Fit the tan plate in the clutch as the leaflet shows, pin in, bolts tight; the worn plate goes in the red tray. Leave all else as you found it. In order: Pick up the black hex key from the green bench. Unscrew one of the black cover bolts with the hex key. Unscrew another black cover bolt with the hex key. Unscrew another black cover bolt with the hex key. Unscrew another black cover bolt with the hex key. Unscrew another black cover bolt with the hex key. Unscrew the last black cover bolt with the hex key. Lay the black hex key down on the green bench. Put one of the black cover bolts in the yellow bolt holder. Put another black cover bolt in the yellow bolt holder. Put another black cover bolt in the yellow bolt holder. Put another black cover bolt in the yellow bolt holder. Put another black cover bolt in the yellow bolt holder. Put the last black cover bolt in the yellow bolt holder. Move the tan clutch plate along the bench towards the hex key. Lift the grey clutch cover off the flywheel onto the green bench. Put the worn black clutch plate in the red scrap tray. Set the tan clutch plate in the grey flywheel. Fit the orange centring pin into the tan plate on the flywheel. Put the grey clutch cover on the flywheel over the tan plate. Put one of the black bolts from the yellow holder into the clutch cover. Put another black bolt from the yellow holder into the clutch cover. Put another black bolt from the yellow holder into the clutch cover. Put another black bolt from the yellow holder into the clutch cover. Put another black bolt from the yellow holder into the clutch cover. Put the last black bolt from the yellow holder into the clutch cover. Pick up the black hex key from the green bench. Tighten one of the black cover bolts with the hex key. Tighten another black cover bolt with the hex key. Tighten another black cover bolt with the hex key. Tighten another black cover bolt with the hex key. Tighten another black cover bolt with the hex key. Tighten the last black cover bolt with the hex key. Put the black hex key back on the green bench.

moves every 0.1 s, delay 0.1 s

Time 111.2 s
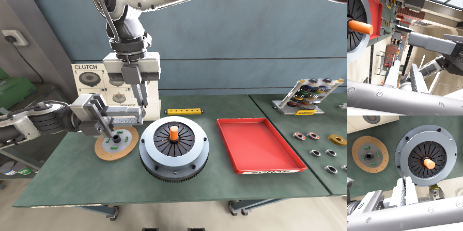C545 R478555315500600500600500503005e545488290 L479553300600500503500400500024e372541249 E500545

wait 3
R500500500
hold
hold
R500500500500500500518
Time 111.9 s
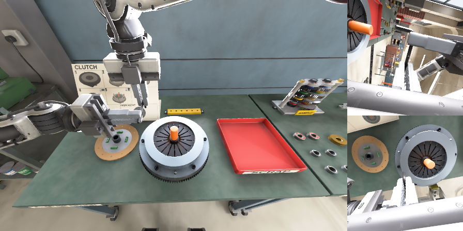C545 R478555315500600500600500503005e545488290 L479553300600500503500400500006e372541249 E500545

hold
hold
hold
hold
R500500501
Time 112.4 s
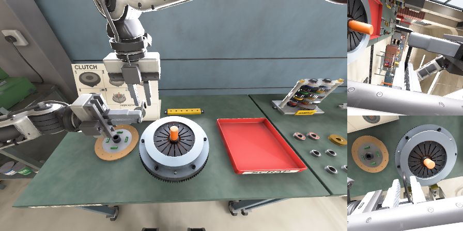C545 R478555315500600500600500503023e545488290 L479553300600500503500400500006e372541249 E500545

hold
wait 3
R500501500
L499500500
hold
